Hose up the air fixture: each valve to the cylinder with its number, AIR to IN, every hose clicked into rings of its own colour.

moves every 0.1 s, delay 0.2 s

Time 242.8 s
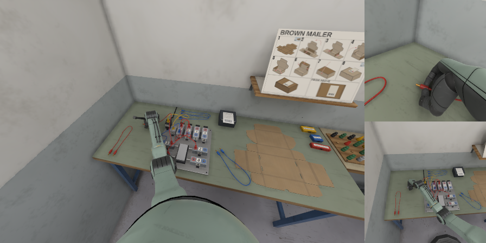C546 R431689426466594501502500600000t522541628i525567630m508553583r487549574e481638314 E507546

R500490500
R502480500501499499500m500501497r500501497
R509471500503495497500
R517467498505490495500
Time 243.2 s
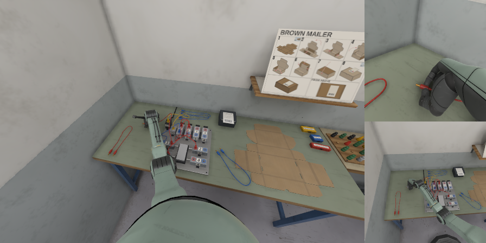C546 R431686426466594501502499600000t522541628i525567630m508553578r487550570e481638314 E507546

R527466497508485492500t502507497r499502499
R533466496510482490500
R536466495510481489500
R536467494511480489500
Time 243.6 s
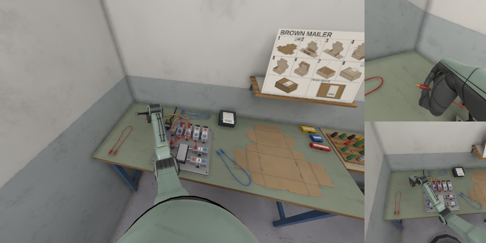C546 R441672426475597506484490598000t522541628i525567630m508554576r486551568e485640313 E507546

R537468493511480489500
R538468492511480489500
R539470492511481490500
R540472491511481490500
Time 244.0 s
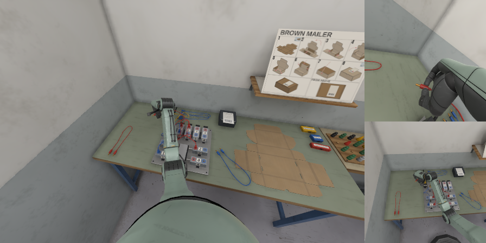C546 R457657423488598518453479586000t522541628i525567630m508554576r486552568e493642312 E507546

R541474490512481489500
R541477490512481489500
R542481489512481490500
R543484489512481490500
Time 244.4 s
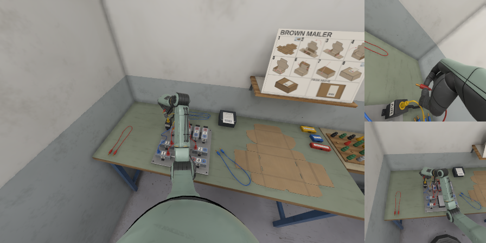C546 R473646421496595532430474567000t522541628i525567630m508554576r486552568e502643312 E507546

R544489489512481489500
R545495489512481489500
R545505488512481490500
R546513487512481490500
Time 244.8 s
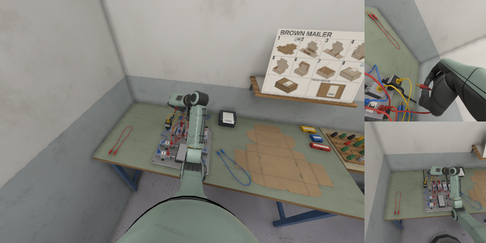C546 R495638416499586552409478535000t522541628i525567630m508554576r486552568e513643311 E507546

R545520487512482490500
R544524487512483490500
R541528487511484490500
R537531488510486491500
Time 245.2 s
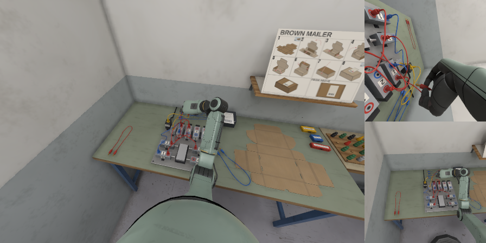C546 R514644411494574567401489504000t522541628i525567630m508554576r486552568e524645306 E507546

R524533493506491495500
R510533497502496498500
R502528499
R500520499500500499500
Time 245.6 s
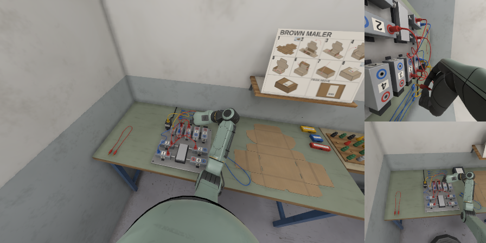C546 R527657407488566574401499486000t522541628i525567630m508554576r486552568e530647301 E507546

R500510499
hold
hold
hold
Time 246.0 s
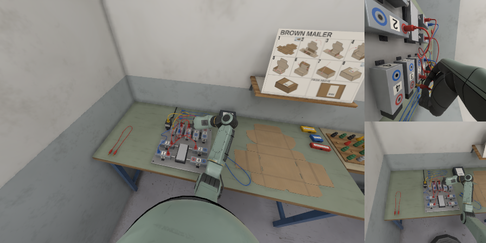C546 R528664407489566574401500485000t522541628i525567630m508554576r486552568e529649298 E507546

hold
hold
hold
hold
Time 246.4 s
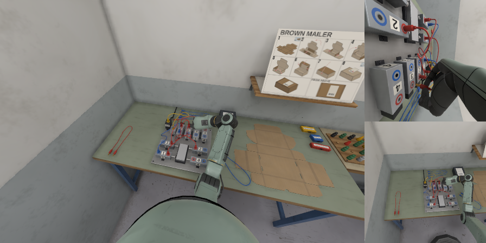C546 R528664407489566574401500485000t522541628i525567630m508554576r486552568e529649298 E507546

R499503503
R498506506500500499500
R498507505
R499506501
R499505499
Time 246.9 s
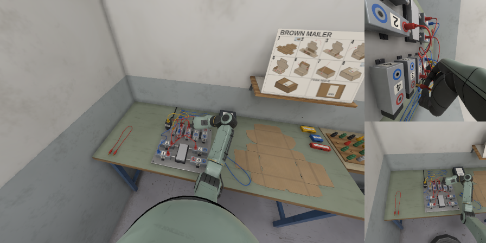C546 R527666408489566574401501485000t522541628i525567630m508554576r486552568e529649299 E507546

R500504500
R499503501
R499502502
R499502500
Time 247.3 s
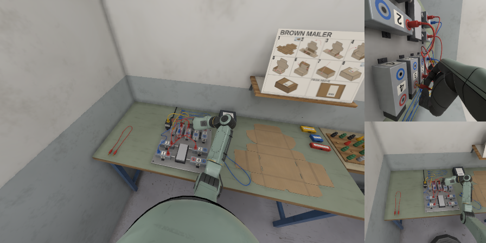C546 R527668408489566574401501485000t522541628i525567630m508554576r486552568e529649299 E507546

R500501499
R501501497
R501501497t503507498
R501502497
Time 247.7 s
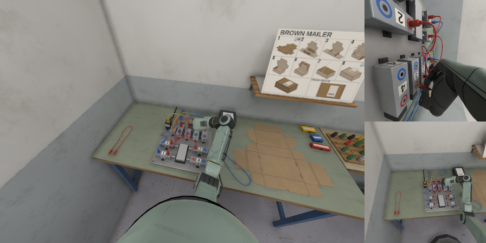C546 R527669408489566574401501485000t522541628i525567630m508554576r486552568e528649299 E507546

R501502497
R501502497
R500503498
Rt501507497i502492496
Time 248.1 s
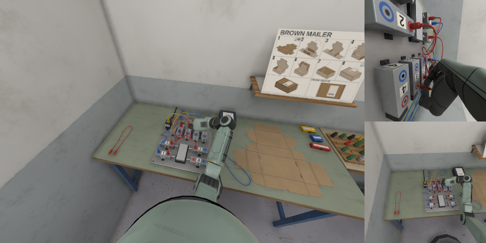C546 R527669407489566574401501485000t522541628i525568631m508554576r486552568e528650298 E507546

hold
hold
hold
R501502499
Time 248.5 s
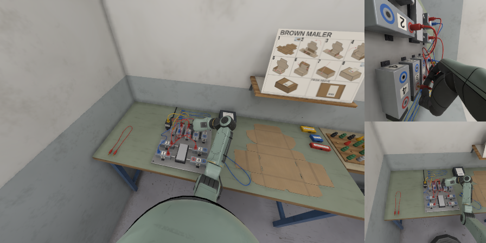C546 R527669407489566574401501485000t522542628i525568631m508554576r486552568e528650297 E507546

R501503499t502513494i502486492m500500501r500499501
Rt504521489i504479487
R501504500t504523487i504477485
R501505500t505524487r500500499
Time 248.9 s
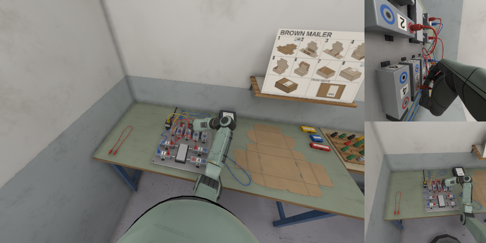C546 R527669407489566574401501485000t521542628i526567631m508554576r486552568e528650297 E507546

R501506500i505477484m500500499
R501507500i505476484r500501499
R501506500t505524486
hold
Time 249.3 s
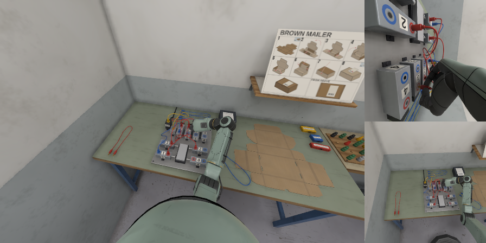C546 R527670407489566574401501485000t521543628i525567631m508554577r486551568e528650297 E507546

hold
R500503500t505522488i505478486m500500501r500499501
R500500501t503512494i502489493m500499506r500498505
R500499501t502500499i500503498m500499510r500499506
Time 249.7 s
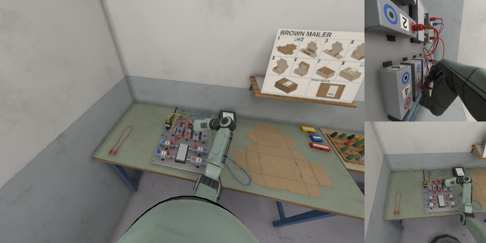C546 R527670407489566574401501485000t521543628i525567631m508554576r486552567e528650297 E507546

R500498500t501495501i499508500m500499511r501497509
R500493500t501495501i499508500r501498508
R500488501t500495501
R501486501t500498500i500501500m500500501
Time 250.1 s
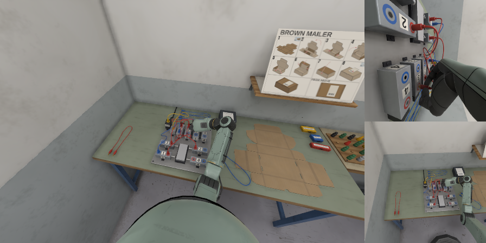C546 R527670406489566574401501485002t522541628i524571630m508552586r486549574e528650297 E507546

R501487501t500501500
R501492501t500501500
hold
hold
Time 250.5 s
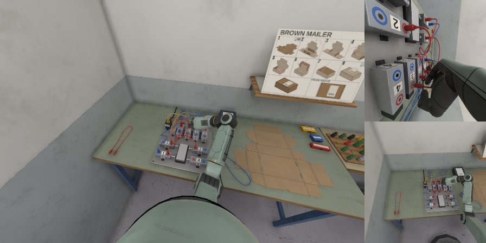C546 R527664407489566574401501485008t522537629i524575630m508552589r487548580e529649298 E507546

hold
Rt500502500i500497500
R500501500t500504500i500495500
Rt500503500
R500502500t500503500i501495500
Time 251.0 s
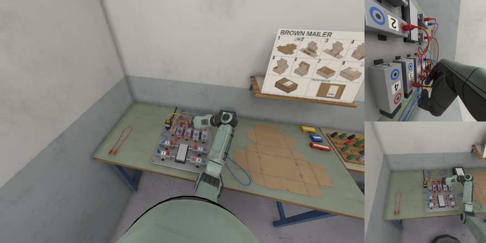C546 R528664407489566574401501485005t522539629i524574631m508552589r487548580e529649299 E507546

Rt500503500i501495500
R500501500t500503500i501495500
R500501500t500504500i500495500
R500502500t500504500i500495500
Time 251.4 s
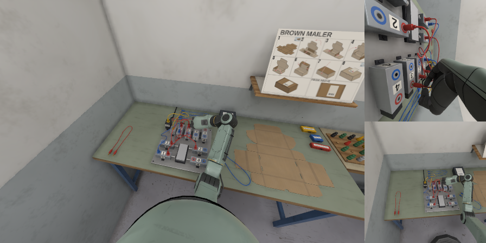C546 R528664407489566574401501485000t522543629i525567631m508552589r487548580e529649299 E507546

R500504500t500504500i500495500
R500506500t500505500i500499500
R500507500t500501499i500499499
R500509501t502504497i501494497m500500499r500500499
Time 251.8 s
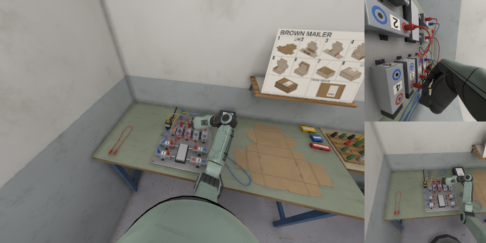C546 R528665407489566574401501485000t521545630i525564632m508552589r487548580e529649299 E507546

R500510501500500500500i501494497m500500498r500500498
R500511500r500501497
R500513500t502505498i501494498m500500498
R500514501t502506498m500500498r500500498
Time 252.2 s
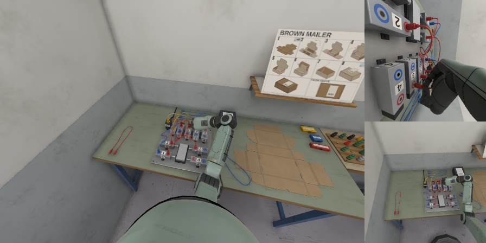C546 R528666408489565575401501485000t520546628i525564630m508552588r487548578e529649299 E507546

R500511501m500500498
R501511501t502507497i501493497m500500498
hold
Rt503508497i502492497r500501499
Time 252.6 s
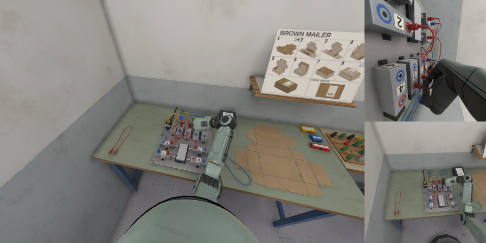C546 R527667408489565575401501485000t520546628i525563630m508552585r487549576e529650299 E507546

hold
R501510501t503509497i502491496m500500499
R500506501t502504498i500497498m500500501
R500502500500500500500t502494500i498507500m500500503r500499503
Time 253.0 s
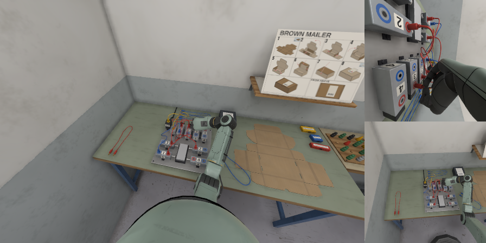C546 R528667408489565575401501485000t521546628i526563630m508552584r487549575e529650299 E507546

R500500500t502488501i497515501m499500505r500499505
R500499500t502487502i497516501
R500496500t500492501i498509500
R500494499
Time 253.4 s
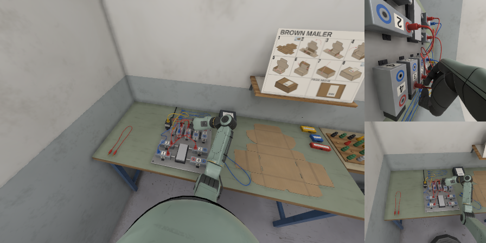C546 R527667407490566575401501485002t522541628i525571630m508552587r487549578e528650297 E507546

R500488496
R501481492
R499472486
R494468481498500500500
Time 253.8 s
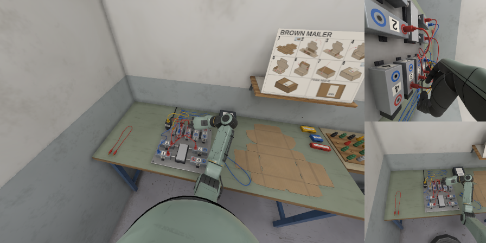C546 R527663406489565575401501485014t522533629i523580630m507552589r487549580e529650297 E507546

R476476484495501500500
R457487490492501500500
R448495494491501500500
R447498494490502500500
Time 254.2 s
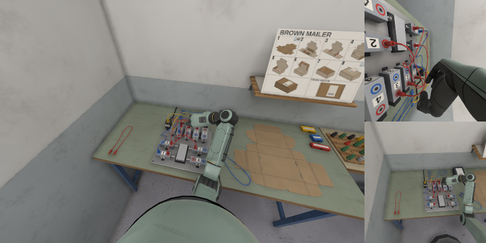C546 R520652399491569572401501486014t522533629i523580630m507552589r487549580e527651297 E507546

R448499493490502500500
R449500493491502500500
R449501492491502501500
R448501492491502501500
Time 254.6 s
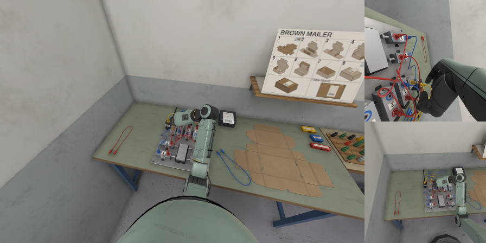C546 R497651395493579561401500490014t522533629i523580630m507552589r487549580e517652299 E507546

R449501492491502500500
R449501491491502500500
R450501490491503501500
R450502490491503501500
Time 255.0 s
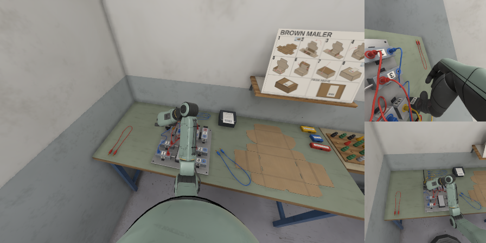C546 R474652391496587549400499494014t522533629i523580630m507552589r487549580e507652300 E507546

R450504489491503500500
R450506487490503500500
R451507486490504501500
R452509486490504501500
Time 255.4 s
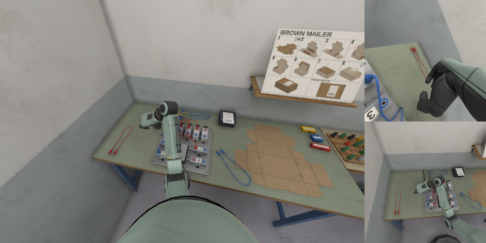C546 R454653386498592538400498498014t522533629i523580630m507552589r487549580e496650302 E507546

R453511485490504501500
R453513484490504501500
R454514484490504502500
R455516483490505502500
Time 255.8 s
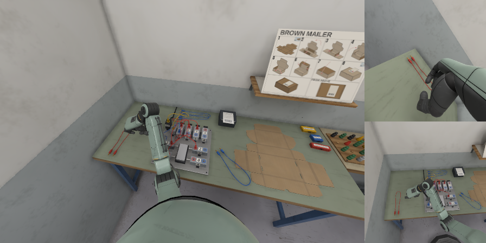C546 R433658379499597523400498505014t522533629i523580630m507552589r487549580e485649302 E507546

R456518483490505501500
R457518483490505501500
R463517484491505501500
R470516487493504501500
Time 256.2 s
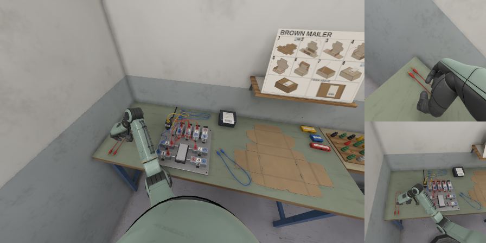C546 R412665371500600507401499513014t522533629i523580630m507552589r487549580e477648300 E507546

R478512490495503501500
R485508493497502501500
R492505496498501501500
hold
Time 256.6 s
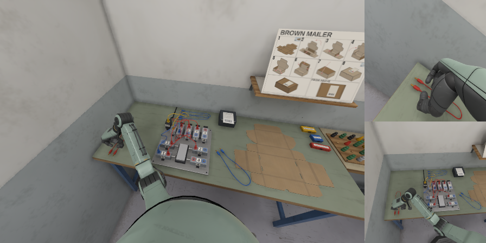C546 R397672364499600494402501519014t522533629i523580630m507552589r487549580e471646298 E507546

hold
hold
hold
hold
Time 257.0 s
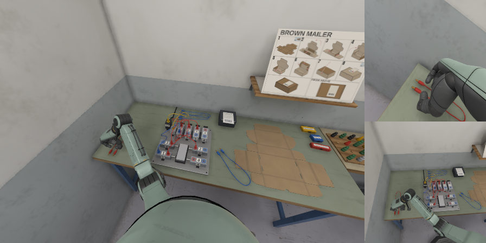C546 R396673363499600493402500520014t522533629i523580630m507552589r487549580e470646298 E507546

R498504496498500500500
R495508491494500501500
R493512486491500502500
R491515483489500503500
R491516482488500503500
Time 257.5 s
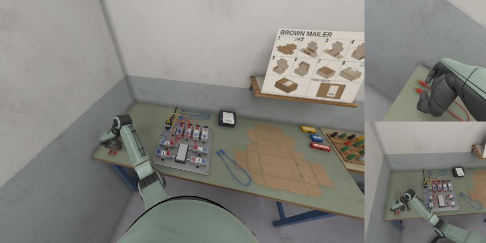C546 R395675361498599489402500520014t522533629i523580630m507552589r487549580e470646298 E507546

R493513483489500502500
R494510486492500502500
R496508490494500502500
R499510496
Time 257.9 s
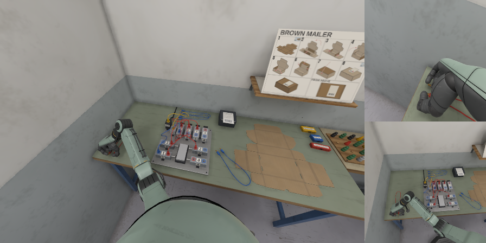C546 R391681353495596472402500520014t522533629i523580630m507552589r487549580e470647297 E507546

R500512501499500500500
R501511505
R501508507
R502505508
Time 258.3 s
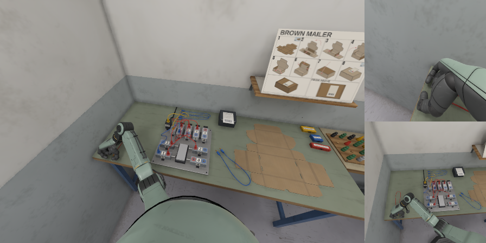C546 R390686350493594466402500520014t522533629i523580630m507552589r487549580e470647297 E507546

R503503510
R503501515
R504501519
R504500521
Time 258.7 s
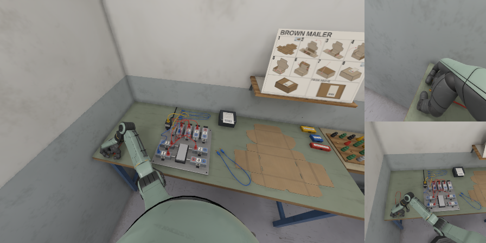C546 R391689354493594467402500520014t522533629i523580630m507552589r487549580e470646299 E507546

R504500520
R503500513
R501501506
hold
